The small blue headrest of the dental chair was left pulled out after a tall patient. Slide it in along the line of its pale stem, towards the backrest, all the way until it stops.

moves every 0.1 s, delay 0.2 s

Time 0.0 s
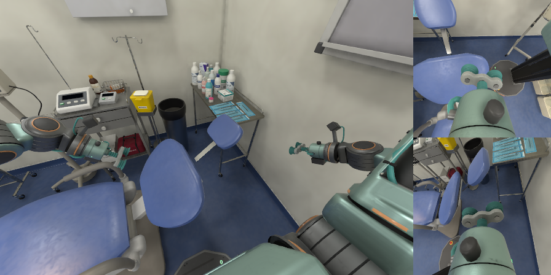C544 R588602341449555566582506558040e596506293 L435587316572568514510509401040e376521237

hold
R498501501499501497500e490498507
R494502504498501493500e473496519
R489503509496502489500e458495524
R485504513495503486500e447492522
R481505515495502484500e438493520
R479507517495501482500
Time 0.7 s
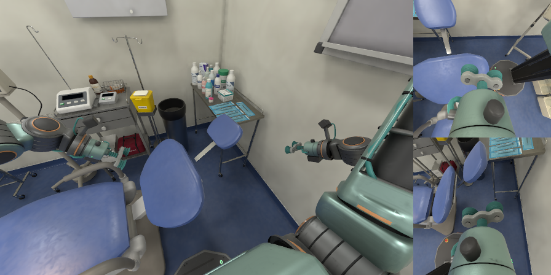C544 R584603345460565564583497555040e580503301 L435587316572568514510509401040e376521237

R475509521495500481500
R470510525495499481500
R466512529495497482500e417515509
R463513532496496482500e419522504
R461514534496495483500
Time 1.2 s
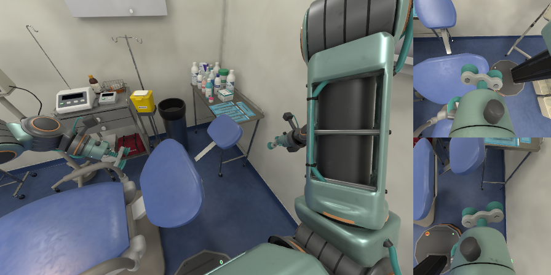C544 R570608357484580557578475557040e540506310 L435587316572568514510509401040e376521237

R460516535496494484500e438527496
R461518536496493485500e460519494
R462518537496494485500e476514496
R465519536495495484500e484513501
R467519535495496482500e488515506
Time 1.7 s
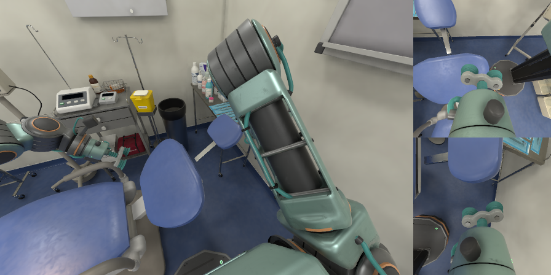C544 R551616374500586550563461567040e515517309 L435587316572568514510509401040e376521237

R472520533495497481500e490519511
R477520530494499482500e491524514
R484519525494500483500e492526515
R490517520495501484500e493527514
R495516515497501487500e496524514
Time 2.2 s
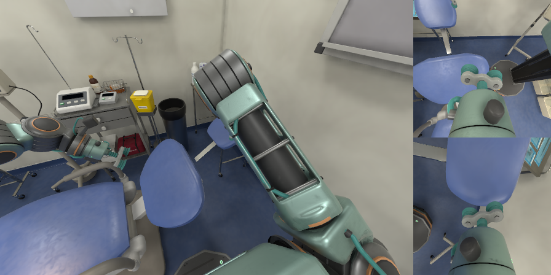C544 R535628392529587540544451575040e507530315 L435587316572568514510509401040e376521237

R499514511498501490500e500520513
R501509507498501494500e502512509
R501504503
hold
hold
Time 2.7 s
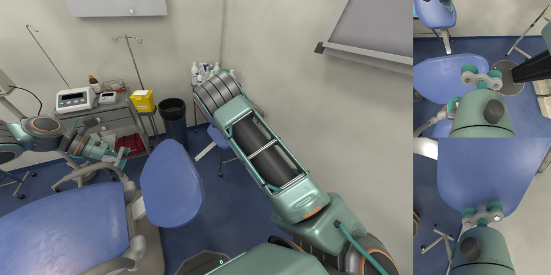C544 R533635397542583536537448577040e507538320 L435587316572568514510509401040e376521237

hold
R500500500501500500460
R501501501
R502503501500500500500
R503504501e507500505
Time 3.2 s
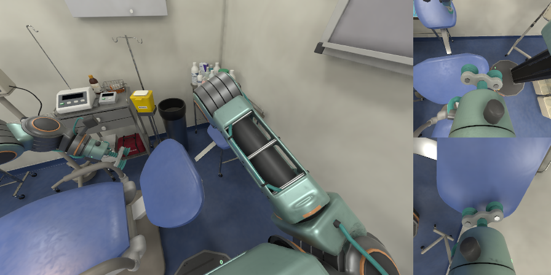C544 R533635397542583536537447577040e507538320 L435587316572568514510509401040e376521237

R503505501e510500507
R503504502
R504504501
R503504501
R503505501
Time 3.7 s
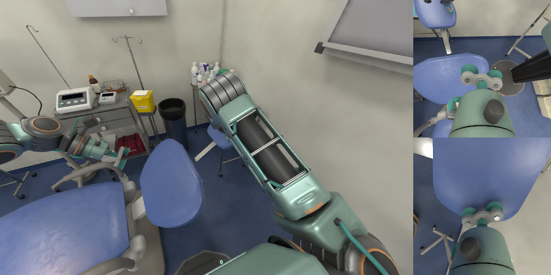C544 R535637398542583536537448577000e509539322 L435587316572568514510509401040e376521237

R503505501
R503505501
R503504502
R500499500
hold
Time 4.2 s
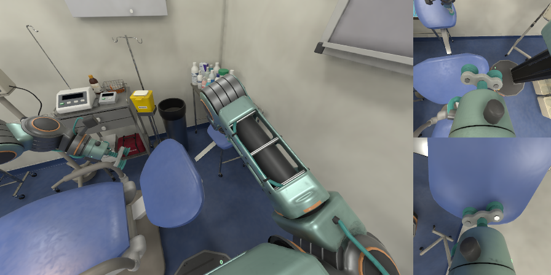C544 R537639399542583536537448577000e511541324 L435587316572568514510510401040e376521237

hold
R501499500
hold
hold
R495503497e493495493
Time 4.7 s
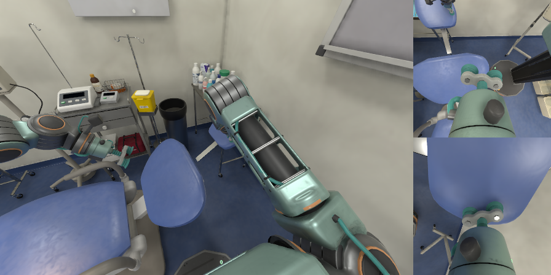C544 R541639400543583535537448577000e517542327 L439588317572568514510509401040e382521240

R489508494e492496493
R480514489e487499492
R474518486e485502492
R470521483e484505492
R470521483e485506493
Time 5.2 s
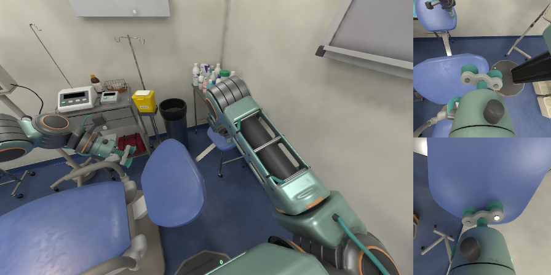C544 R535644398543583536537448577000e517543328 L440588318572568513510509401040e382521242

R473519485e486507494
R477516487e488506495
R482512490e491504496
R486509492e493503497
R489507493
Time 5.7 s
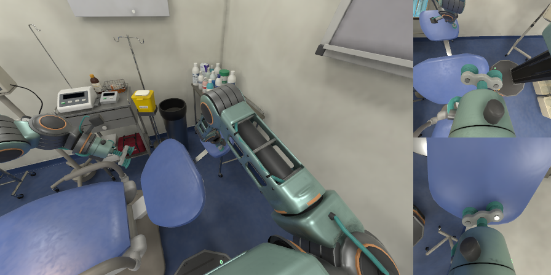C544 R524651392543583536537448577000e513547328 L439588317572568514510509401040e381521241

R490506494
R491506495
R492505495
R493504496
hold
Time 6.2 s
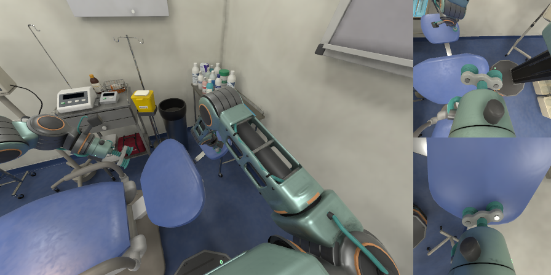C544 R520653390543583536537448577000e511548327 L438587317572568514510509401040e379521240

hold
hold
R495503497500499501530
R496501497
R495494496501499501500
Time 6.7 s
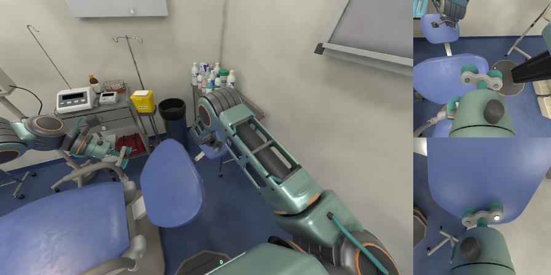C544 R518653389543583536537448577000e509548326 L437587316572568514510509401040e377521238

R494486493501498502500
R497472487502497504500
R500465479502496507500
R506463471503495509500
R512466464503494510500
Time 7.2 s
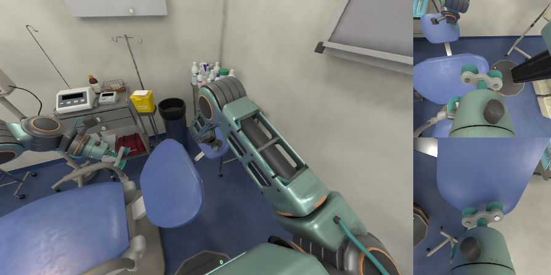C544 R517643384537584539537448577040e511535321 L435587316572568513510509401040e376521237

R517472458504494511500
R516478455504493511500e528459478
R512486460503494510500e524471483
R509494469502495508500e519482490
R505499483
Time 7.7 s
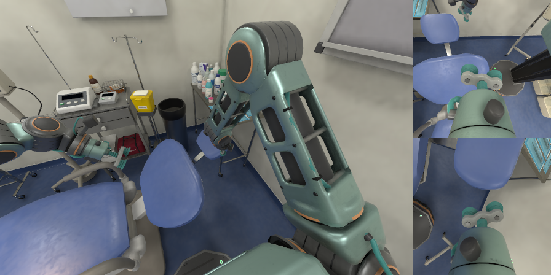C544 R523630363516586549538449578040e524513311 L435587316572568513510509401040e376521238

hold
R500500500499500501500
hold
R500500500500500500500
hold
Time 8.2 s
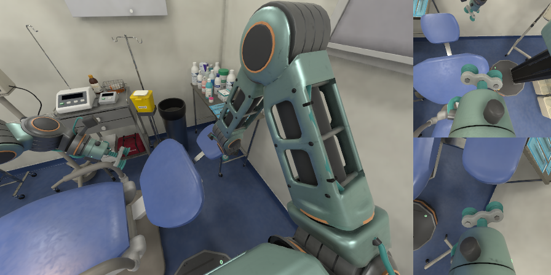C544 R525629358510587549538451578040e528510309 L435587316572568514510509401040e376521237

R500500500
hold
hold
hold
hold
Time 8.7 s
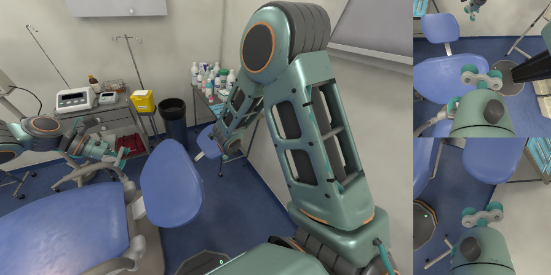C544 R525629358511586549538451578040e527510309 L435587316572568514510509401040e376521237

hold
hold
hold
hold
hold
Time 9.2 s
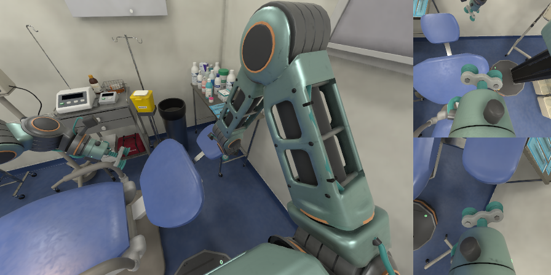C544 R525629358511586549538451578040e527510309 L435587316572568514510509401040e376521237

done
